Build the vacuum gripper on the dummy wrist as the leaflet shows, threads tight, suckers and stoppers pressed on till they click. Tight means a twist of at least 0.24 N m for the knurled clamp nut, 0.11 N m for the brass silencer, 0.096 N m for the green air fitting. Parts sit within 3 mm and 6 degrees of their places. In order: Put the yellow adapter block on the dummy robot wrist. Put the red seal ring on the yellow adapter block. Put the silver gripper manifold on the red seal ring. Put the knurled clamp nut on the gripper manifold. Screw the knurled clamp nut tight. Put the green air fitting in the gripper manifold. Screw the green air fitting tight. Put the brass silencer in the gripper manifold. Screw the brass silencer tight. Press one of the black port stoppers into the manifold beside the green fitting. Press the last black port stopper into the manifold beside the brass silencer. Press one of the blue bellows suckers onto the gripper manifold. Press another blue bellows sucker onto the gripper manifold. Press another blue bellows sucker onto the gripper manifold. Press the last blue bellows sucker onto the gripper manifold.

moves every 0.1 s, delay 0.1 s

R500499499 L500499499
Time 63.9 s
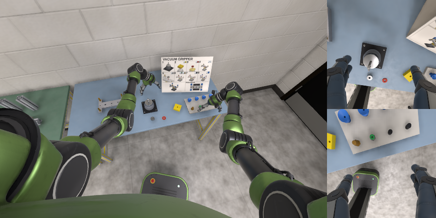C558 R586704367499600502600501504126t500425646i512574647m488574647e577637285 L478695407502600504594497534126t500575645i512426647m488426647e454633312

R500497499 L500496499
R500491499e501489503 L500490499e500489503
R500485498e501483503 L500484498e500483503
R499483498e501480503 L500483498e500480503
R499488498e501485503 Le500485503
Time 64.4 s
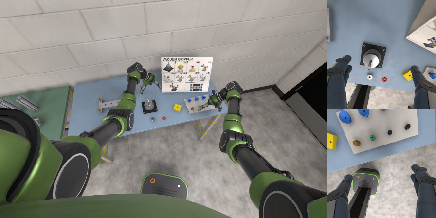C558 R586703367499600502600501504126t500425646i512574647m488574647e577636285 L478695407502600504594497534126t500575645i512426647m488426647e454633311

hold
hold
hold
hold
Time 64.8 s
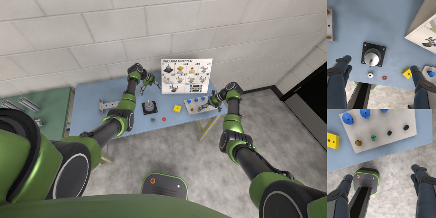C558 R586704368499600502600501504126t500425646i512574647m488574647e577637285 L478695407502600504594497534126t500575645i512426647m488426647e454633312

hold
hold
R491504490506496500500t500508500i500492500m500492500 L493494490507502500500t500491500i500509500m500509500
R482510481511491499500t500512500i500488500m500488500 L487489481514503500500t500488500i500512500m500512500
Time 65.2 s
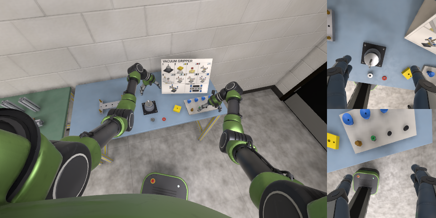C558 R585704367499600502600501504126t500425646i512574647m488574647e577637285 L478695407502600504594497534126t500575645i512426647m488426647e454633312

R472516471516486499500t500511500i500489500m500489500 L481485472520505500500t500489500i500511500m500511500
R466516466518484499500t500510499i500490499m500490499 L478481466522505500500t500489499i500511499m500511499
R462518461518482499500t500511500i500489500m500489500 L475478461523506500500t500489500i500511500m500511500
R460520459517481500500t500511500i500489500m500489500 L474477458523506501500t500489500i500511500m500511500
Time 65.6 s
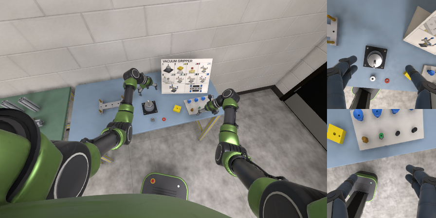C558 R579708361499599516599499516106t500438646i512561647m488561647e571646272 L474691400502598521595491529105t500562646i512439647m488439647e452644296

R457522456514479500500t500512500i500488500m500488500 L471474454523506502500t500488500i500512500m500512500
R455523453511478501500t500501500i500500499m500500499 L470472450522506503500t500488500i500512500m500512500
R453523451507476501500t500508500i500494500m500494500 L468471447519506504500t500489500i500512500m500512500
R452523449503475502500t500503500i500497500m500497500 L468470444515506505500t500488500i500512500m500512500
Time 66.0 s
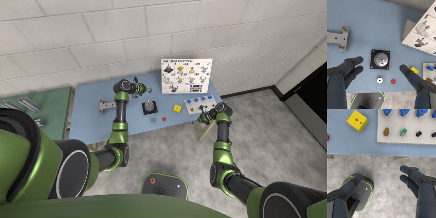C558 R565714349494595531593494537081t500450646i512548647m488548647e564654254 L465684388503589545597486520077t500548646i512454647m488454647e449653275

R453522449499475502500i500495500m500495500 L468470444511506506500t500488500i500512500m500512500
R455521451495476503500t500505500i500495500m500495500 L468470444508506507500t500497500i500502500m500502500
R461518458494478503500t500518498i500486499m500486499 L468470444505506507500t500488498i500510499m500510499
R469514466494482502500t500505500i500496500m500496500 L468471444503505507500t500498500i500501500m500501500
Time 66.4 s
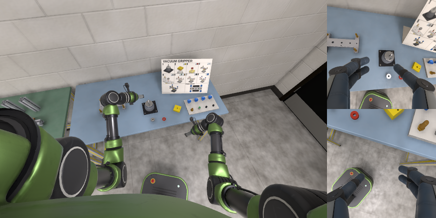C558 R550722334484594530580495560074t500454646i512545647m488545647e561656243 L455674372502582557599489512052t500535646i512466647m488466647e449657256

R481509478t500497500i500502500m500502500 L469471445502505507500t500487497i500510498m500510498
R490505488498494501500 L471472447502505507500t500500501i500501500m500501500
L475476453502505506500t500492498i500507499m500507499
L480481462501504505500t500504501i500498501m500498501
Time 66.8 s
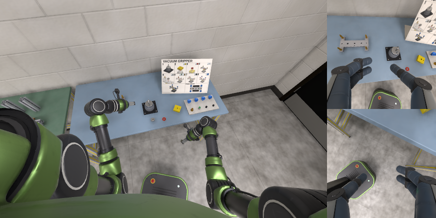C558 R542725325478595522570499572068t500457646i512542647m488542647e560656241 L445665355500580560600496506038t500527644i512472646m488472646e452657245

R500499499 L487488475
hold
hold
hold
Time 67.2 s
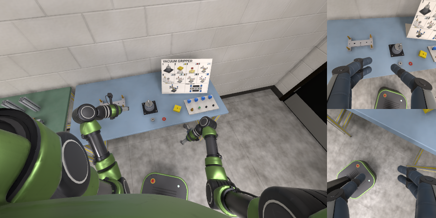C558 R542726325477595522569500572071t500455646i512544646m488544646e559656241 L440660345499579561600500502042t500530645i512471647m488471647e454656241

hold
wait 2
L500499498
R500499498 L500498498
hold
